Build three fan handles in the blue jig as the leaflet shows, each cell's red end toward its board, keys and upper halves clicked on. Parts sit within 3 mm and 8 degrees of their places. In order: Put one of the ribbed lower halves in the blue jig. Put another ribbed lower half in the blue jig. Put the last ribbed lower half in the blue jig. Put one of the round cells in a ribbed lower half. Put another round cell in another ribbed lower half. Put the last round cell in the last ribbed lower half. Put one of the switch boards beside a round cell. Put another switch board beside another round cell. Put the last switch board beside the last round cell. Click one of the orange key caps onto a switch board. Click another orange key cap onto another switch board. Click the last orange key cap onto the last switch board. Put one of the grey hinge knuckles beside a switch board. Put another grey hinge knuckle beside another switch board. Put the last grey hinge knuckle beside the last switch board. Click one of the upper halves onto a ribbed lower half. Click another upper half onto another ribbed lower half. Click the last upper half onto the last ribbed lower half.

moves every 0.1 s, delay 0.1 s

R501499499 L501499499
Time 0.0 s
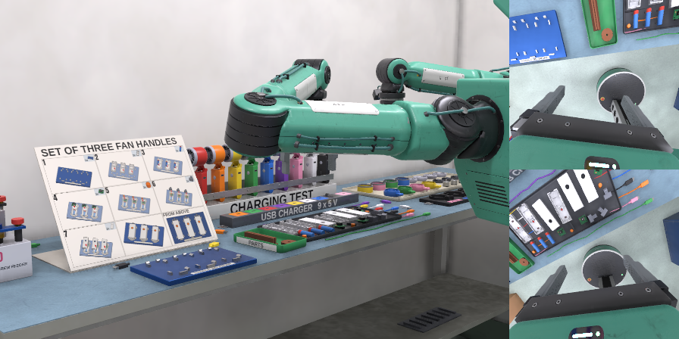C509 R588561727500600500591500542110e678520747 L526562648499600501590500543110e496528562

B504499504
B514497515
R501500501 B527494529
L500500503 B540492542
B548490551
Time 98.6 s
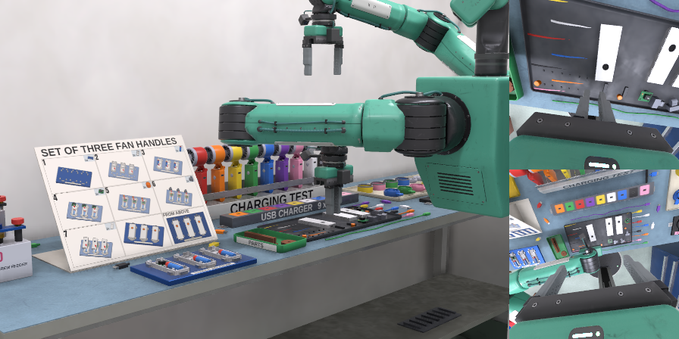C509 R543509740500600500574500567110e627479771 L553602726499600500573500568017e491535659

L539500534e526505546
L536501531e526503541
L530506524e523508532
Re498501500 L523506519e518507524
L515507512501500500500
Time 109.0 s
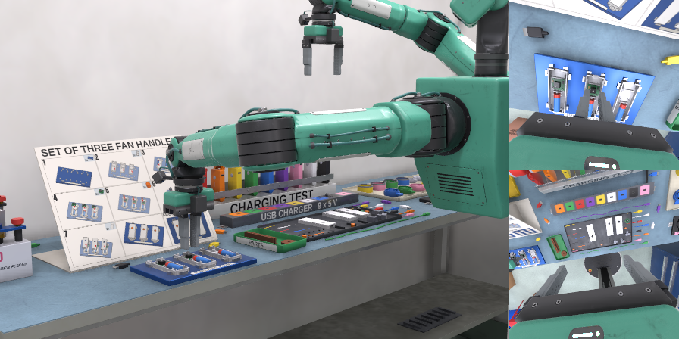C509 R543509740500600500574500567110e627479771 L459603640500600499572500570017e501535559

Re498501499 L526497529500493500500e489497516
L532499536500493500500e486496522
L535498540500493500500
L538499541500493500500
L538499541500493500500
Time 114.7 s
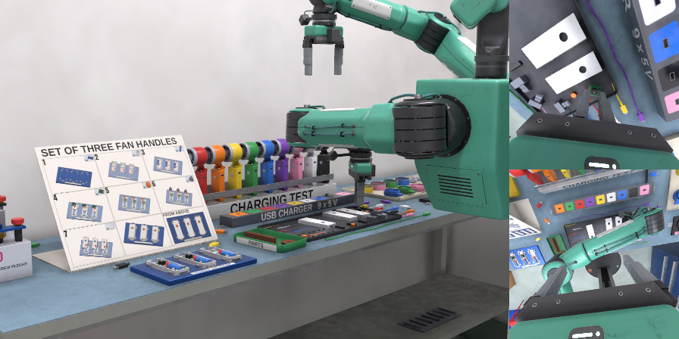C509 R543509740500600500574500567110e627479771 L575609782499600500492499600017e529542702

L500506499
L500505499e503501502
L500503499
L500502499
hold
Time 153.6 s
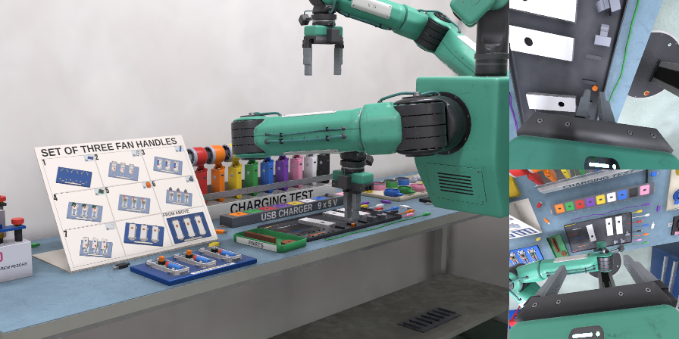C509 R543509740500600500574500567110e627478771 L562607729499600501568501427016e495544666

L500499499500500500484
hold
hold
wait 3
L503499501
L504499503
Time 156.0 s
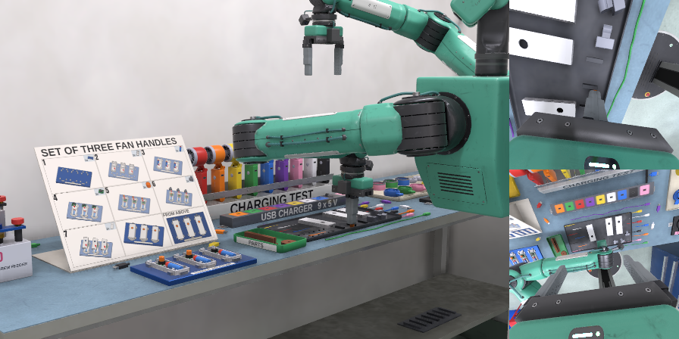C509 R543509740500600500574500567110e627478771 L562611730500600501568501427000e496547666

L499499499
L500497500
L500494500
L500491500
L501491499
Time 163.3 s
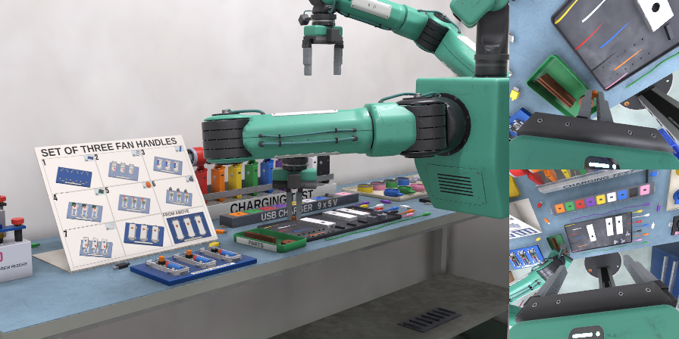C509 R543509740500600500574500567110e627479771 L514600688500600501600500505011e483539603

L461499466499479500500
L461499466500479500500e511493454
L461499466500479501500
L461499466500479501500
L460499466500479500500
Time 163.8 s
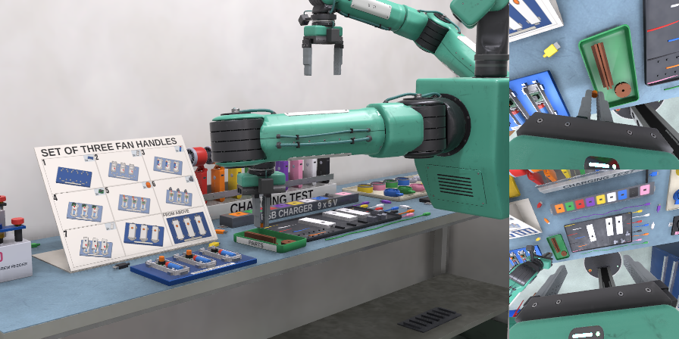C509 R543509740500600500574500567110e627479771 L492600669500600501590500543011e490537578

L461499467500480500500
L463501469499482501500
L467503472499485501500
L473506476500489500500
L479509481500493500500
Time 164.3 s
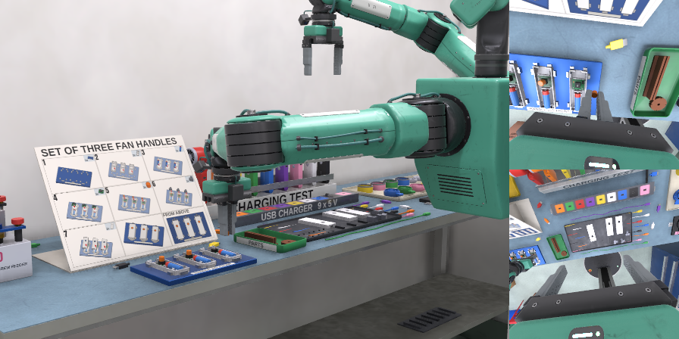C509 R543509740500600500574500567110e627479771 L476602655500600500576500565011e497536564

L487509488500496501500
L493507494500498501500
L498503497
L500501499
hold
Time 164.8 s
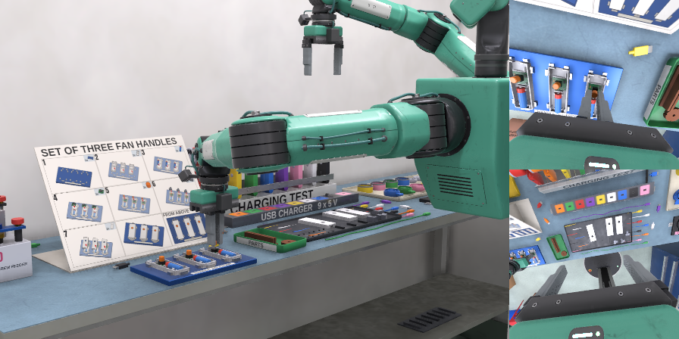C509 R543509740500600500574500567110e627479771 L472605651499600500573500568011e498537562

hold
hold
hold
hold
L502498501
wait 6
L502501500
L502503500
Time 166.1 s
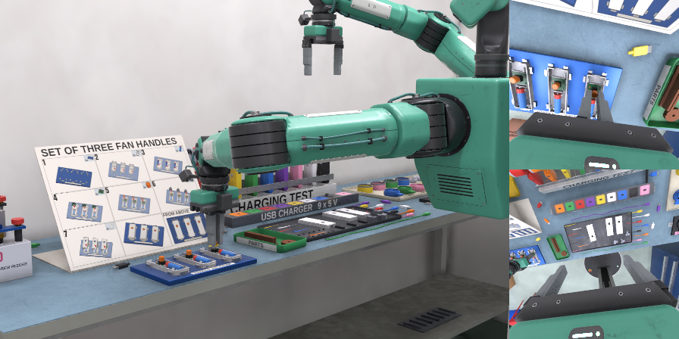C509 R543509740500600500574500567110e627479771 L472606651499600500573500568011e498537563

L501503500
L501502500
L501503500
L502504500
L502504499
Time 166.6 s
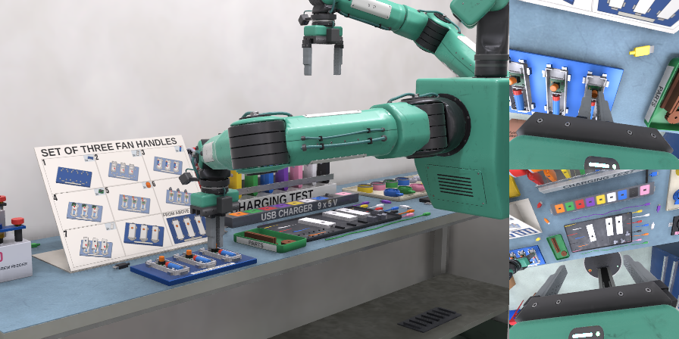C509 R543509740500600500574500567110e627479771 L472607651499600500573500568011e498537563

L501504499500499500500
hold
hold
L501503499
L501501499
L502500499
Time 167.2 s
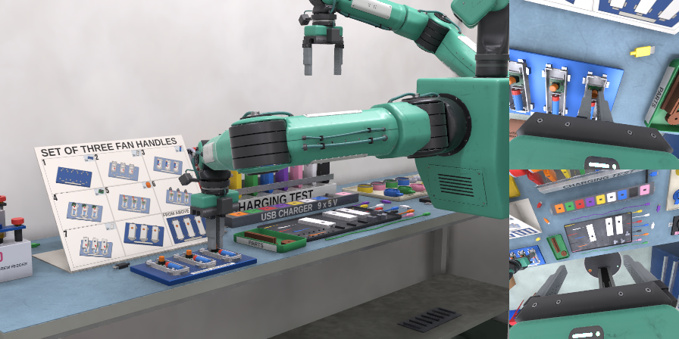C509 R543509740500600500574500567110e627479771 L472607651499600501573500569011e498537563

L502498500
hold
hold
L501498500500500500510
L501498500500500500507
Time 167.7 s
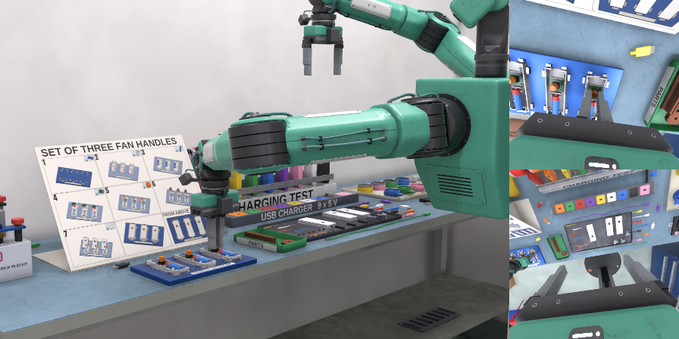C509 R543509740500600500574500567110e627479771 L472607651499600500573500569021e498537563

hold
hold
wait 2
L501496499
L501493499
L502489500
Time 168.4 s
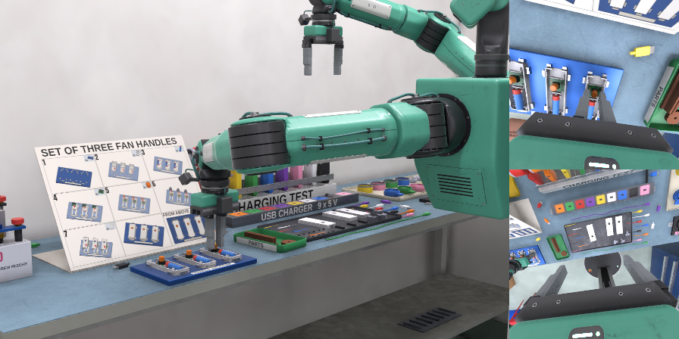C509 R543509740500600500574500567110e627479771 L472606651499600500573500569018e498537563

L503486501500501501500
L506487504500503501500
L511489509500505500516e495496506
L520493517500508500500
L528497523500511500500
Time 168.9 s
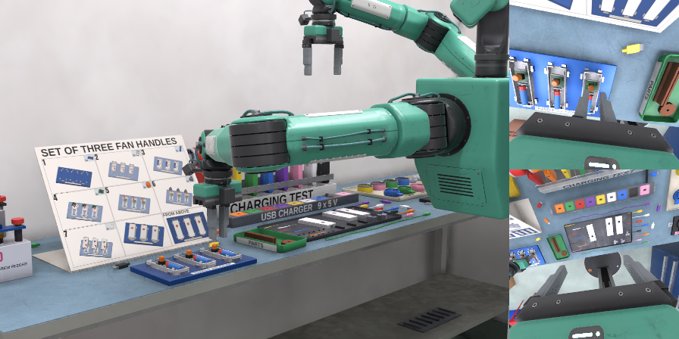C509 R543509740500600500574500567110e627478771 L475601654499600501576501565034e497535565

L536499528500514500500
L540499532500516500500
L542499534500518500500
L542499535500518500500e484503539
L542498535500517500500e484500542
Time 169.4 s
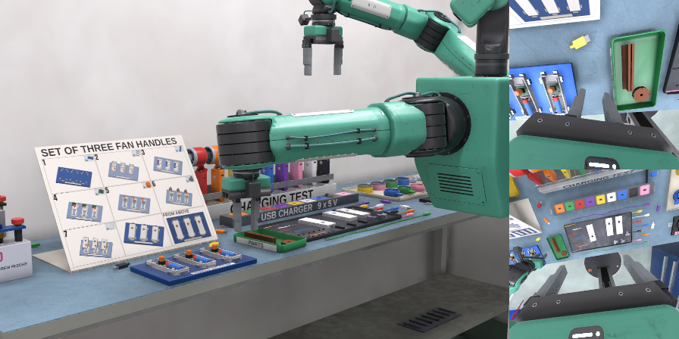C509 R543509740500600500574500567110e627478771 L496601672499600500593501537034e489537580

L542499534500517500500
L542499534500518500500
L542498534500518499500
L542499534500517500500
L542499534500517500500
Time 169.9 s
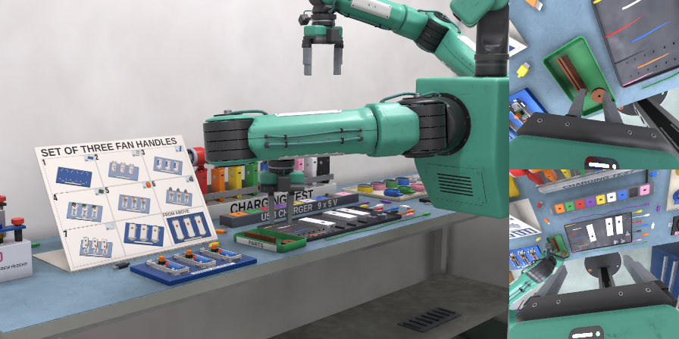C509 R543509740500600500574500567110e627478771 L515601689499600500600501509034e483539606

L542499535500517500500e499502558
L542499534500517500500e502499558
L542499534500518500500
L542499534500518500500
L541499535501517500500
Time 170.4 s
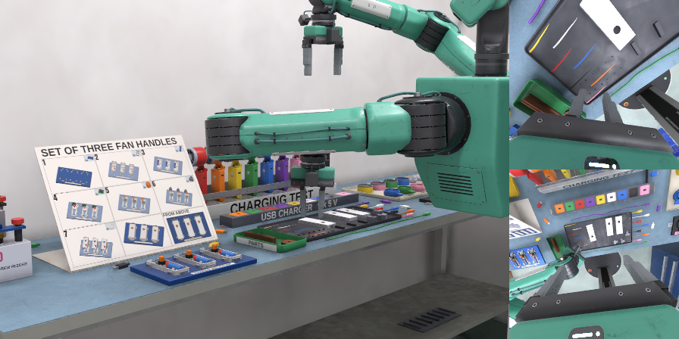C509 R543509740500600500574500567110e627478771 L537601708499600500597501477034e484540637

L542499534501517500500
L542499534500517500500e518501552
L542499534500517500500e522499552
L541499535501517500500e525501549
L541500534501516500500e527503546
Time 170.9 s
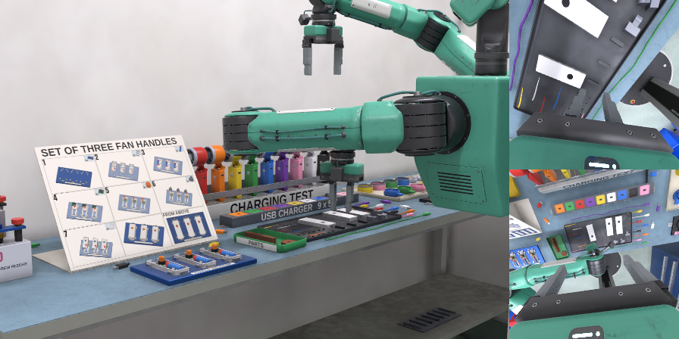C509 R543509740500600500574500567110e627478771 L558601727499600500585501448034e494541665

L538502532500515500500e528504542
L535506528500513500500e526504536
L529508523501509500500
L522510518501506500500
L515510511
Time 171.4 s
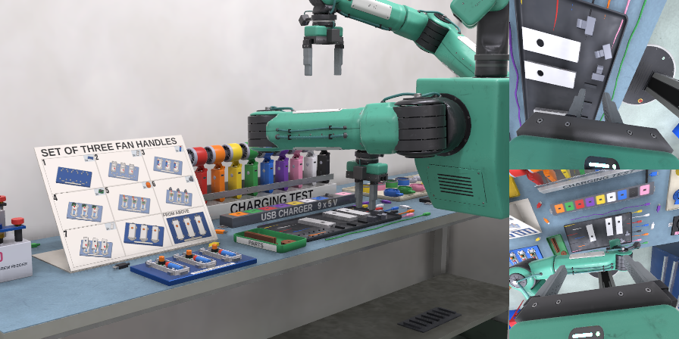C509 R543509740500600500574500567110e627479771 L576604743499600501571501430034e508543684

L509508506
L504504502500501499500
L501502500
hold
hold
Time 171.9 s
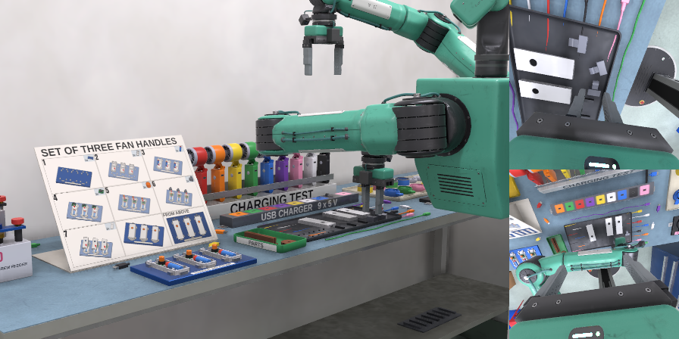C509 R543509740500600500574500567110e627479771 L579607746499600500569501428034e509545686

hold
hold
hold
L500499499
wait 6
L501502498
L501505498
L500506499
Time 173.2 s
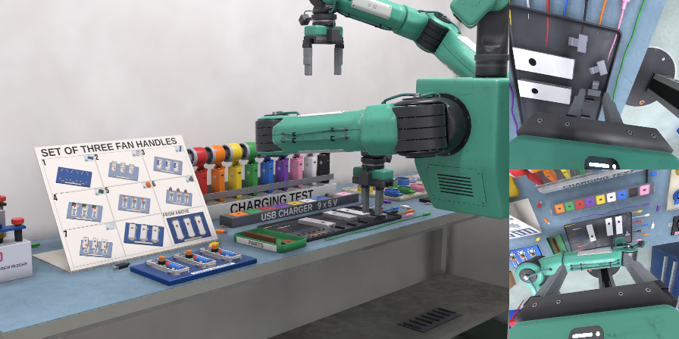C509 R543509740500600500574500567110e627479771 L579608746500600501569501428034e509546685

L500505499
L500504499
L501503499
hold
hold
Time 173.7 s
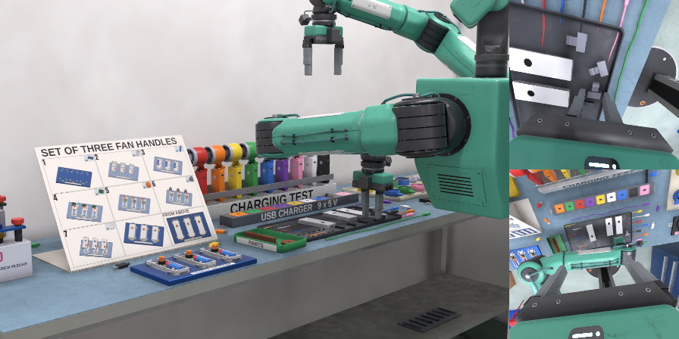C509 R543509740500600500574500567110e627479771 L579610746499600501569501428034e510547685

hold
L500499499500500500487
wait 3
L501499499500500500495
hold
hold
L500496500
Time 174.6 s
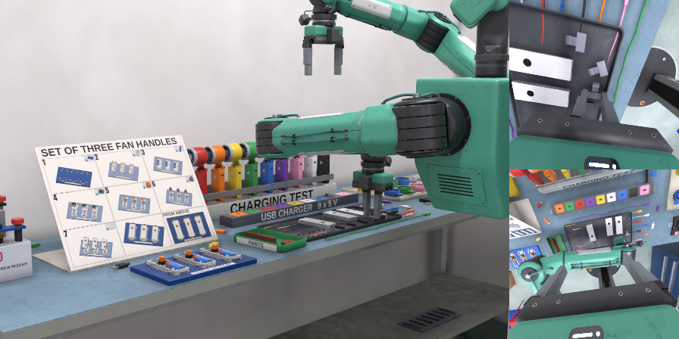C509 R543509740500600500574500567110e627479771 L579610745500600500569501428025e509547685

L500491500
L500485499
L500480498
L496478495500498500500
L490479491500496500500
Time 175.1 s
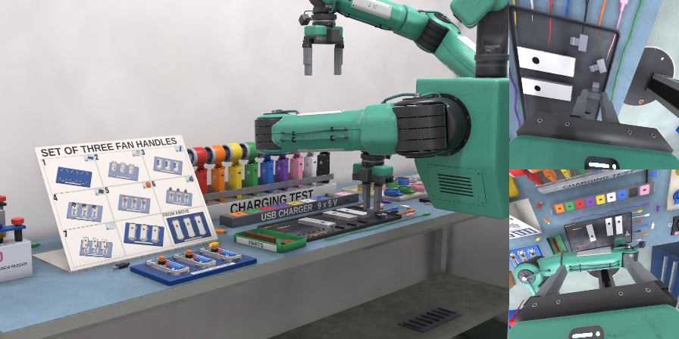C509 R543509740500600500574500567110e627479771 L578601744500600501571501429025e508543685

L480484483500493500500
L471490476500491500500e476493471
L464495470500489500500e472494463
L460498467500487500500
L459500465500486500500
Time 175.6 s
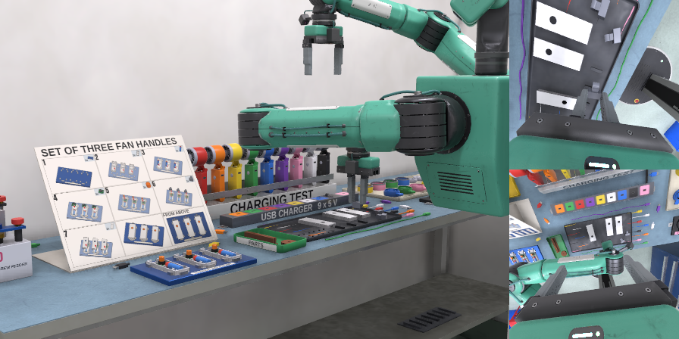C509 R543509740500600500574500567110e627478771 L560598730500600501583501444025e496540668

L458499465500486500500
L458499465499486500500
L458499466499486501500
L459499466499486501500e483496446
L459500466500487500500e488495446
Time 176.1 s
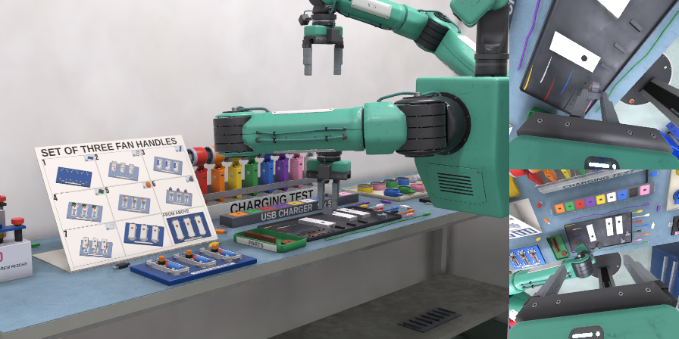C509 R543509740500600500574500567110e627478771 L540598713499600501594501465025e484539639

L459499466500487500500
L459499465500486500500
L459500466499486500500
L458499466499486500500
L458499466500486501500
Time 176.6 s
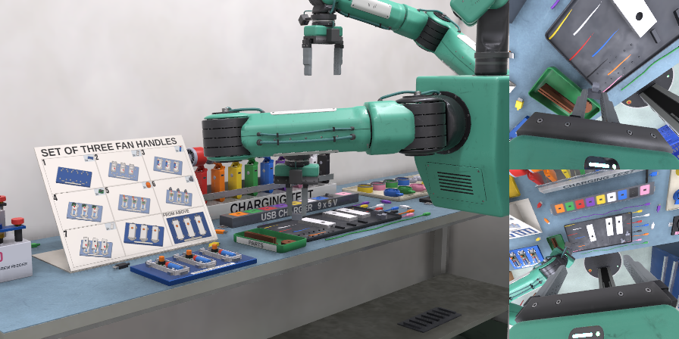C509 R543509740500600500574500567110e627478771 L518598694500600501599500490025e482538608

L459499466500486501500
L459499466500486501500
L459499467500486500500
L459499467500487500500e511493460
L459499467500487500500
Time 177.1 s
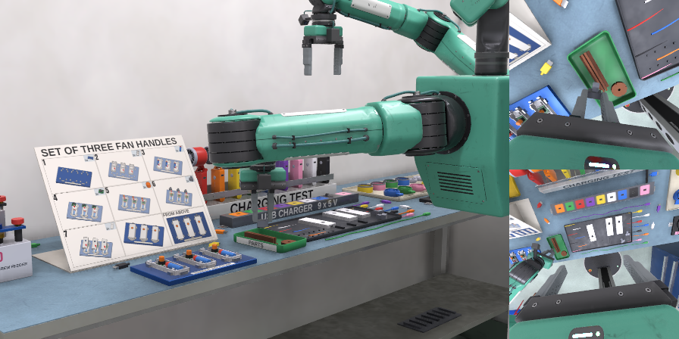C509 R543509740500600500574500567110e627479771 L495598676500600501599500515025e488536583

L458498466500486501500
L458498466499486501500
L459499466499486501500
L459499466500486500500
L459499466500486500500
